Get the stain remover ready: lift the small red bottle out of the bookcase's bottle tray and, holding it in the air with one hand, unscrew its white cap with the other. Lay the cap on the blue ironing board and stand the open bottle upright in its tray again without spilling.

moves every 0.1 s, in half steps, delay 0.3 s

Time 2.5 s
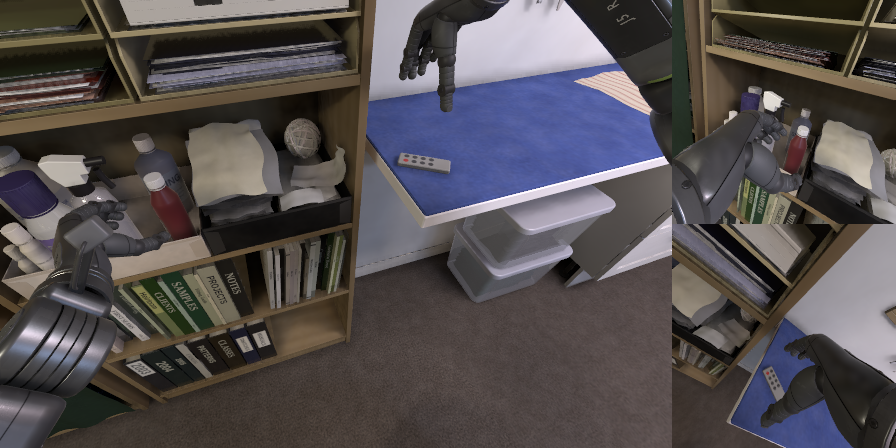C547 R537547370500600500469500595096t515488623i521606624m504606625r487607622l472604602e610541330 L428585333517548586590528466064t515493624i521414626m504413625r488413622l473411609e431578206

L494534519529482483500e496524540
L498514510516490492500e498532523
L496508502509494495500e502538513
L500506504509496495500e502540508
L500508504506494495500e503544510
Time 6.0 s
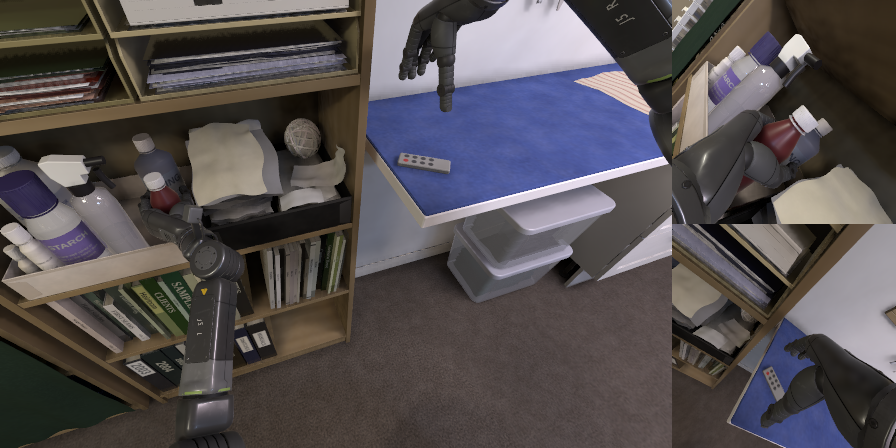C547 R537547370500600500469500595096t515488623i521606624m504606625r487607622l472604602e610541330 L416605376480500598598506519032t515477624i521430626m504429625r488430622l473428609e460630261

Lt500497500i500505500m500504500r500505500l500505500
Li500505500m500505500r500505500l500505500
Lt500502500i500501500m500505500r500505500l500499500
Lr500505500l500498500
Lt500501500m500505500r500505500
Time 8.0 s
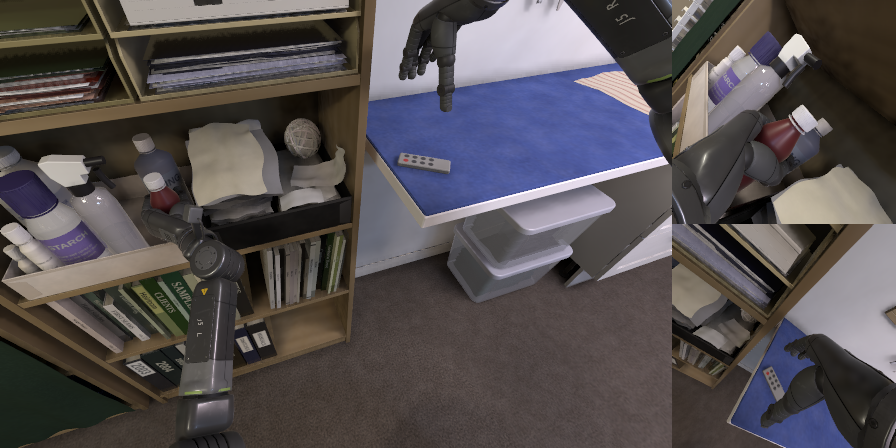C547 R537547370500600500469500595096t515488623i521606624m504606625r487607622l472604602e610541330 L416605376480500598598506520004t516465622i521441624m504452621r488446622l473435609e460630261

L503494496
hold
hold
L504492498
hold
hold
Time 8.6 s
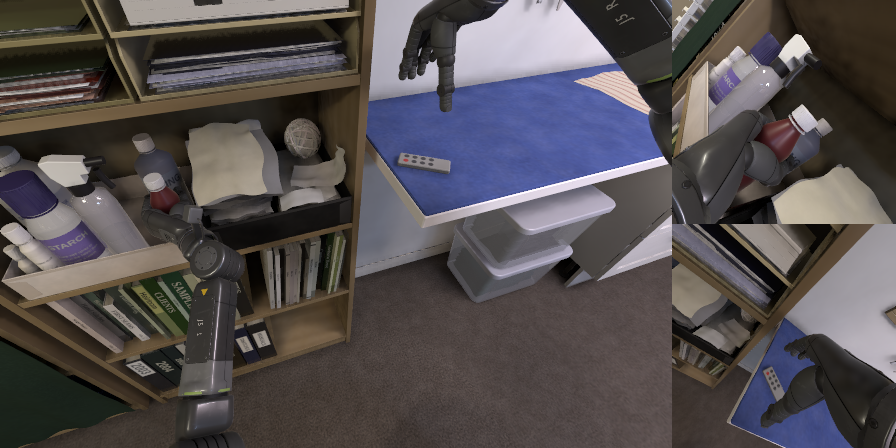C547 R537547370500600500469500595096t515488623i521606624m504606625r487607622l472604602e610541330 L416605376480500598598506520004t516466622i521441624m504452621r488446622l472435609e459630261

Rt500505501i500495501m500494500r500495500l500496502 L504476498
Rt500511501i500489501m500489500r500489500l500492504 L504452498
Rt500511501i500488501m500488500r500488500 L504422498
Rt500512500i500488500m500488500r500488500l500495502 L505406497e482462522
Rt500512500i500489500m500488500r500488500l501494503 L507406492e480462517
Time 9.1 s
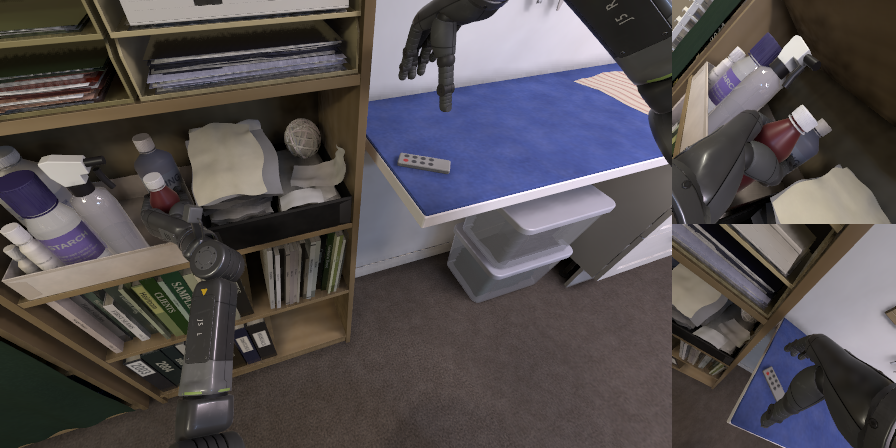C547 R537547370500600500469500595096t515491624i521602625m504603625r488603622l472602604e610541330 L416602376480500598598505520004t516466622i521441624m504452621r488446622l472435609e459629261

Rt500511500i500490500m500489500r500489500l501490503 L507424483497500499500e481472507
Rt500510500i500496500m500497500r500494500l500490502 L512450458497504499500e478492478
Rt500501500m500499500r500499500l500495501 L518470430500506500500e470508446
Rt500502500i500498500m500499500r500499500l500497500 L525488407500512500500e463516413
Rt501514498i500491499m500494499 L536498403500516500500e463514400
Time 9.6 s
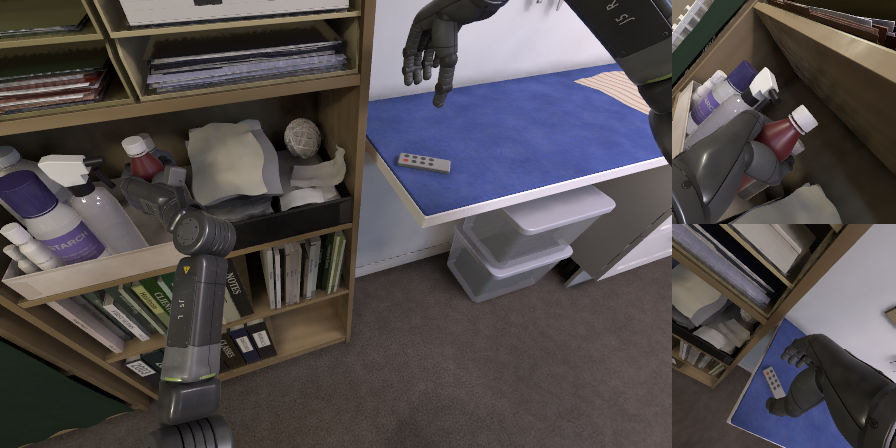C547 R537547370500600500469500595059t515510624i521583626m504584625r488584622l473589609e610541330 L417582374481500598598505519004t516466622i521441624m504452621r488446622l472435609e454623262

Rt500501500i500498500m500498500 L557506417498518501500e475514410
Rm500499500r500499500 L580514437498518501500e492518430
L595520454500518500500t501482494i499510497l501502500e503522453
L601520465500516500500e511524468
L603522473500514500500e516528483
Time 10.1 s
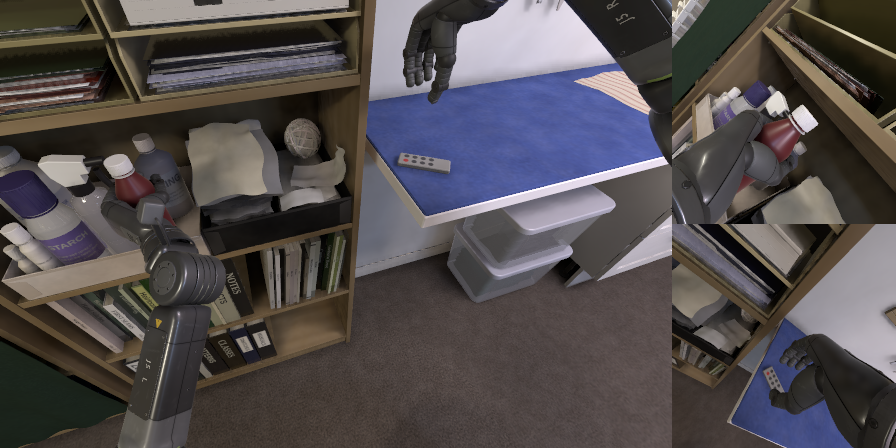C547 R537547370500600500469500595047t515518624i521579625m504581625r488582622l473584609e610541330 L428581352493500600600505507004t516466622i521441624m504452621r488446622l472435609e447627240

L605520476500514500500e523528493
L606522480500514500500e526532498
R504498496500502500500 L605518481500514500500e530530505
R512498478500516500500 L605522483500514500500e534534510
R518498455501534502500e512470485 L604520483500512500500e538534512
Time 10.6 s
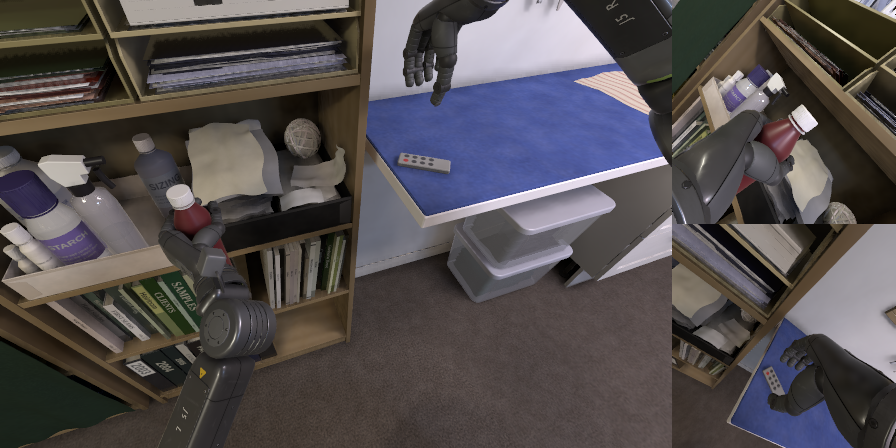C547 R537547370500600500469500595053t515513624i521581626m504581625r488582622l473584609e610541330 L454587344506500600600505494004t516466622i520441623m504452621r488446622l472435609e452634236

R526498427501558502500e518440464 L605520485498512501500e542534517
R533500410500578500500e509420446 L605518485498512501500e547532517
R535506406499586498500e493416434 L605520485500512500500e551534517
R533512410499590498500e479422428 L605522487500512500500e554534518
R529518420500590500500e471428421 L605522490498512501500e556532517
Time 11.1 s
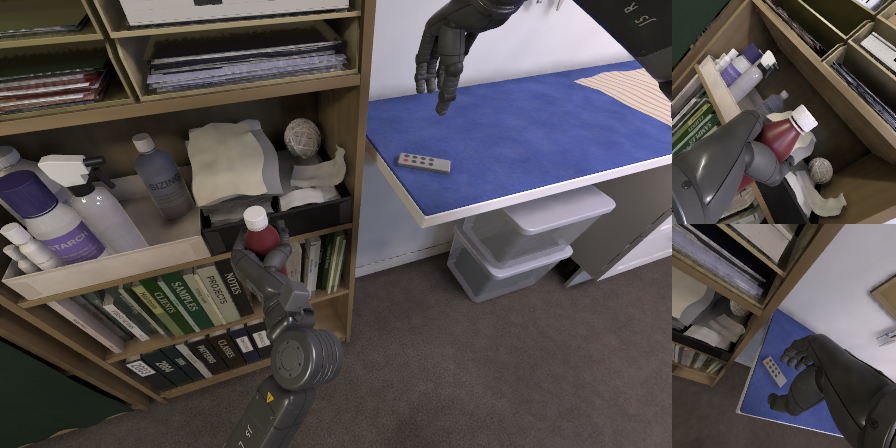C547 R541548359499600500499500600053t515513624i521581626m504581625r488582622l473584609e613530323 L482593340517500599598505483004t516466622i520441623m504452621r488446622l472435609e463643239

R527522426500590500500e461430410 L606520489498514501500t500482494l501502500e557530516
R525528434498588501500e456442413 L604520488500512500500e557526511
R523536439498588501500e450460424 L604522488500512500500e559526510
R519544448498590501500e448478441 L605520490500512500500e561522510
R517552453497590499500e453494465 L605522490498512501500e562520507
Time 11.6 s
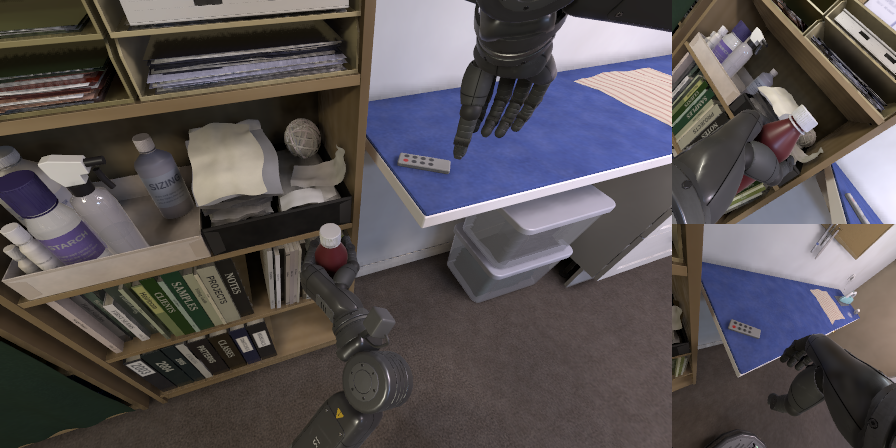C547 R548553338500600501572500570053t515513624i521581626m504581625r488582622l473584609e606511302 L509600337528500596596505472004t515466622i520441623m504452621r488446622l472435609e478652243

R512560462497588499500e465508497 L604520488498512501500e561516505
R511570470500588500500e485524537 L604522488498512501500e558514504
R509582478500588500500e505542572 L604520488500512500500e556512505
R510588484498584501500e520554588 L602520489500512500500e555510503
R506576490498568501500e525554581 L585516491498510501500e547508503
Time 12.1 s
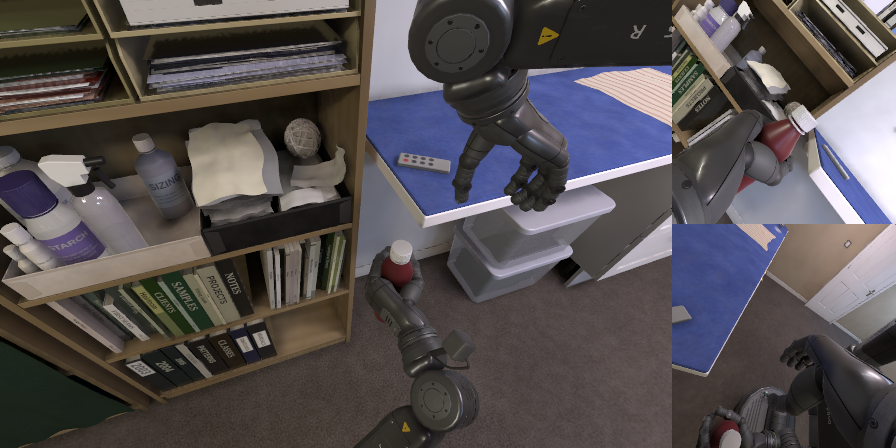C547 R552567326500600500600500496053t515513624i521581626m504581625r488582622l473584609e597510296 L537606334537500593593505463004t515466622i520441623m504452621r488446622l472435609e495657244

R504554494500548500500e524546562 L559510493498508501500l500503499
R500526496500526500500e514528536 L530504494
R498508496
R499498498
hold
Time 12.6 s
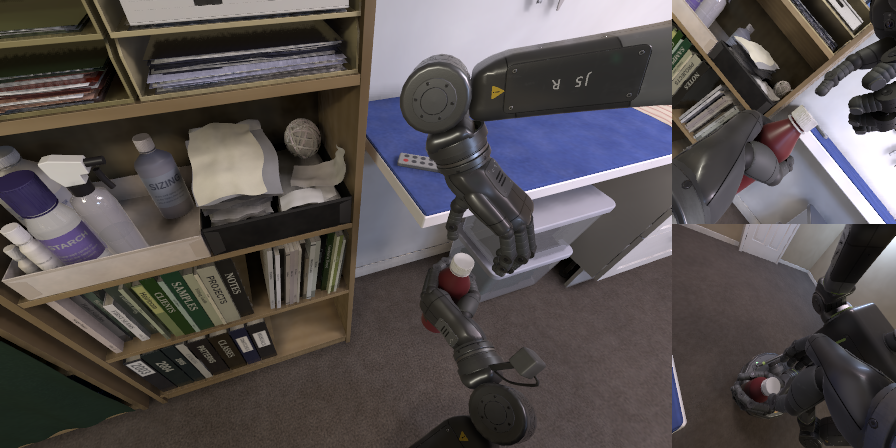C547 R554585323500600500580500440053t515513624i521581626m504581625r488582622l473584609e602521313 L558611332545500589589505455004t515466622i520441623m504452621r488446622l472436608e505658245

hold
hold
R501496497
L499498498
R501496497
